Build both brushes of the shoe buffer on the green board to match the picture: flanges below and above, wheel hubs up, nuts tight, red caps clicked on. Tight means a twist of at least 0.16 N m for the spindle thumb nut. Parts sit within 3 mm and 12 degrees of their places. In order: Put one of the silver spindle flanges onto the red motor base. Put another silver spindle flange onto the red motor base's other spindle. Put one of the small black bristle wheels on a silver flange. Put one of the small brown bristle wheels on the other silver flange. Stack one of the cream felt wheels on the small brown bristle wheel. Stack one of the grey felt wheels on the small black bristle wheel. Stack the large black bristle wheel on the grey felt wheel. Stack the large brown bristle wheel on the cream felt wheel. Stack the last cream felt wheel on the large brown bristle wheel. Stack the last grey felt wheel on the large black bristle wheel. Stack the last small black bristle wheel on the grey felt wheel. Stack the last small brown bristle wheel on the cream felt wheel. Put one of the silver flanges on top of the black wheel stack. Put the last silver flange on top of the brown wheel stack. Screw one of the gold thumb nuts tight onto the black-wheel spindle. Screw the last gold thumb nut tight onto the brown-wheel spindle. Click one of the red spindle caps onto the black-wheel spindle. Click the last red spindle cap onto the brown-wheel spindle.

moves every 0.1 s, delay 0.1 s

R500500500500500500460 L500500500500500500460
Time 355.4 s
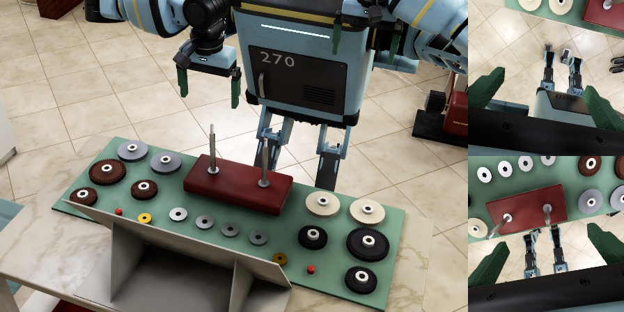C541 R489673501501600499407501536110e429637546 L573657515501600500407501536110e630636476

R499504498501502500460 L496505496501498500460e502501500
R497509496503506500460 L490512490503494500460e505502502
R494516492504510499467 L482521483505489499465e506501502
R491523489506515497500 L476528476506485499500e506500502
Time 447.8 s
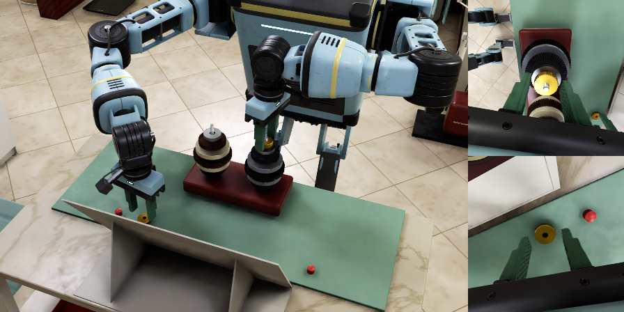C541 R450730469500600500415500552044e429663542 L521698491500600500451500413041e596641472

L500500500500449500500
L500499500500449500500e499489503
L500500500501449500500
L500500500501448500500
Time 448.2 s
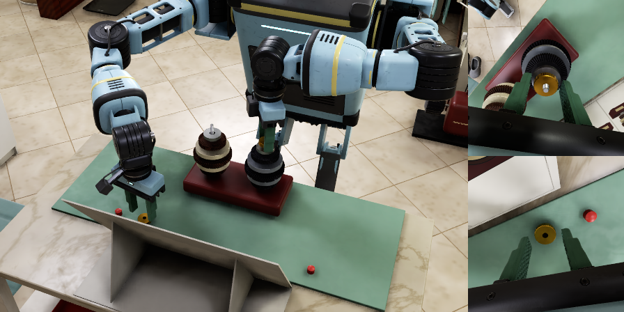C541 R450730469500600500415500552044e429664542 L521698491500600499527500404041e596638473

L500500500501448500500
L500500500500449500500
L500500500500449500500e499488504
L500500500501449500500
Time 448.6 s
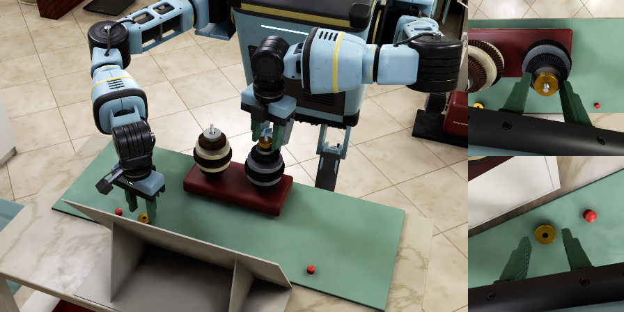C541 R450730469500600500415500552044e428664542 L521699491500600499587500451041e596635474

L500499500501450500500
L500500500501466500500
L500500500500487500500
hold
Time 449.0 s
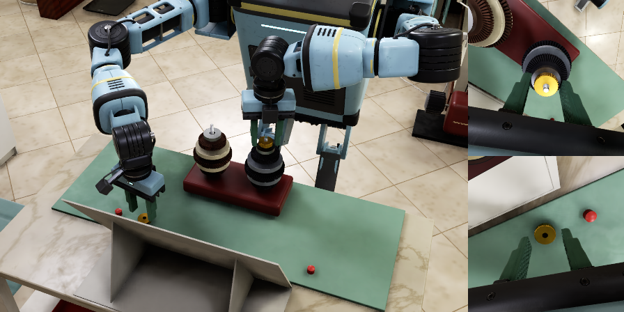C541 R450730469500600500415500552044e429664542 L521698491500600500600500508041e596631475

L500500500500500500480
hold
hold
hold
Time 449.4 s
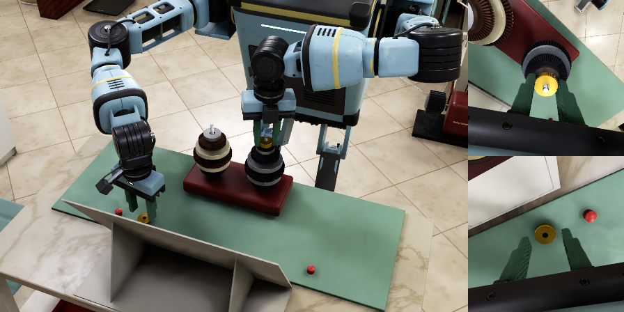C541 R450730469500600500415500552044e429664542 L521698491500600500600500509029e596631475

L500500500500502500500
L500500500500519500500
L500500500499540500500e500506498
L500500500499551500500
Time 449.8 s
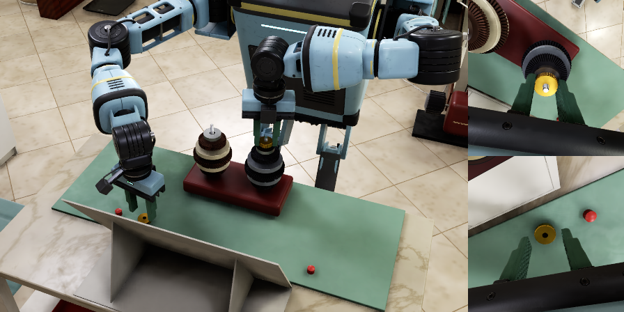C541 R450730469500600500415500552044e429664542 L521698491500600500599500488029e596632475

L500500500499553500500
L500500500499554500500
L500500500499554500500e500506498
L500500500499554500500
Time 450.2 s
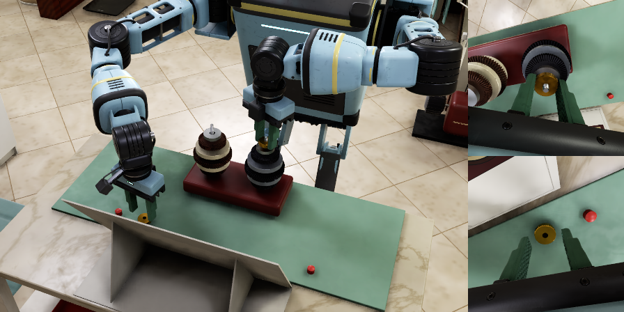C541 R450730469500600500415500552044e429664542 L521699491500600500560500420029e596636473

L500500500499554500500
L500500500499554500500
L500500500499554500500
L500500500499554501500e500505499
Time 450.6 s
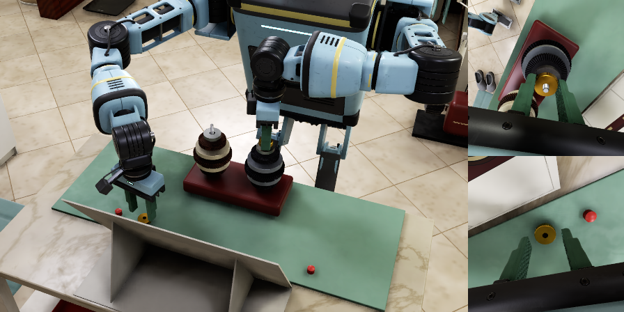C541 R450730469500600500415500552044e428664542 L521699491500600500482500402029e596640472

L500500500499554501500
L500500500499554500500
L500500500499554500500
L500500500499554501500
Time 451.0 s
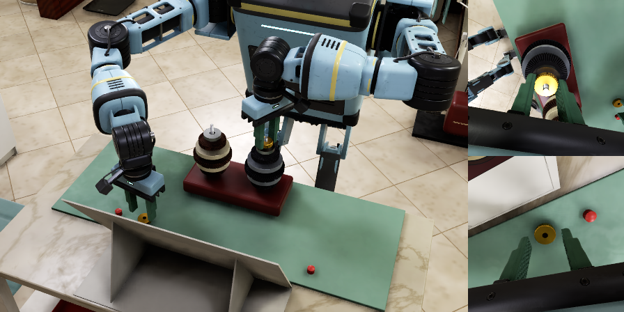C541 R450730469500600500415500552044e429664542 L521699491500600500416500446029e596643472

L500500500499553501500e501504499
L500500500499548501500
L500500500499541501500
L500500500500533501500
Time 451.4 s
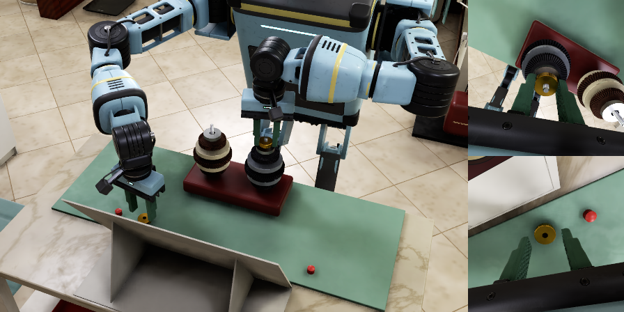C541 R450730469500600500415500552044e428664542 L521699491500600500402500519029e596646471

L500500500500527500500
L500500500500523500500
L500500500500520500500
L500500500500499500500
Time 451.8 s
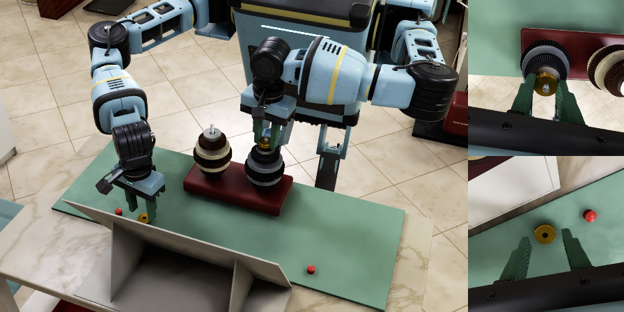C541 R450730469500600500415500552044e428664542 L521699491500600501416500554030e596648471

hold
hold
hold
hold
R500505500
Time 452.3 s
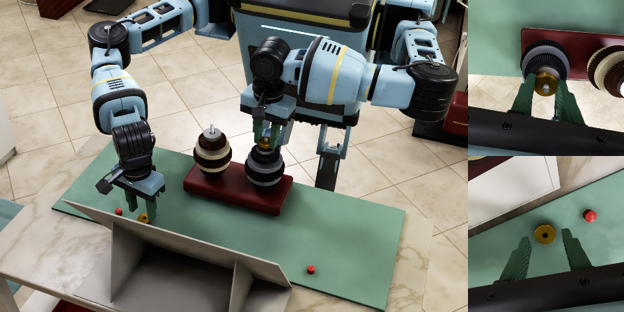C541 R450730469500600500415500552044e428664542 L521699491500600500414500550029e595648471

R500509501
R500511501
R500511500
R501509500
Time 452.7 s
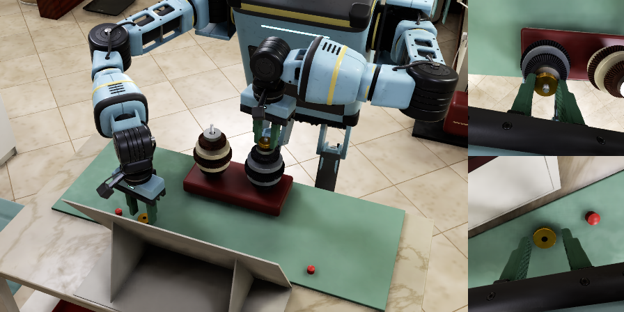C541 R450734470500600500415500552044e429665542 L521699491500600500414500550029e595648471

R500505500
hold
hold
R501500500500500500460 L500500500500500500515
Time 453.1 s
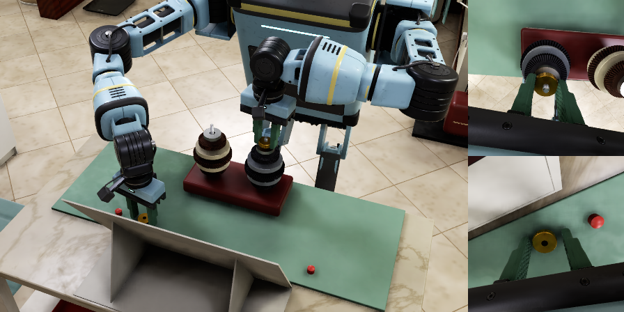C541 R450736470500600500415500552044e429667542 L521699491500600500414500550029e595648471

R501500500500500500460
R500500500500500500460
hold
hold
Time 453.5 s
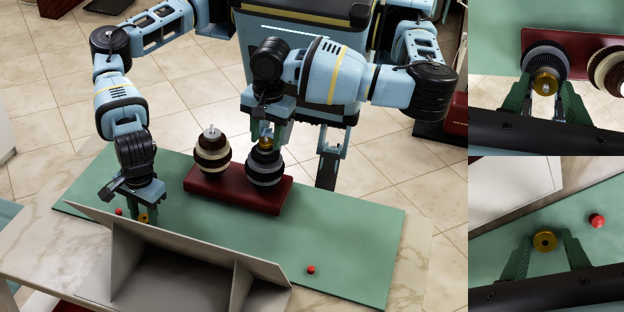C541 R450736470500600500415500552044e429667542 L521699491500600500414500550044e595648471

R500500500500500500462
hold
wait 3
R500491500500496500500 L500490500
R502481501500492500500 L500481500500499500500
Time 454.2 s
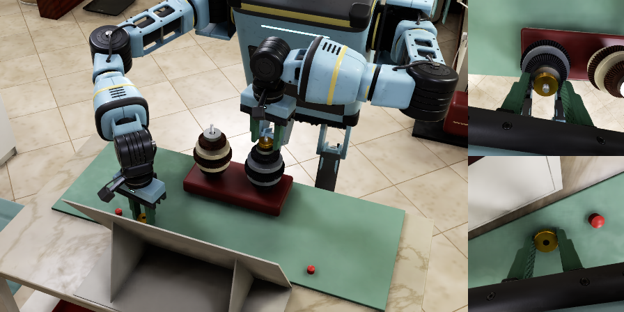C541 R450736470500600500415500552031e429667542 L521699491500600500414500550044e595648471

R508471505500488500500 L501479497
R514466511500485500500 L502485490500499500500
R518464513500484500500 L504495476500498500500
R519465514501484499500 L507506463500498500484
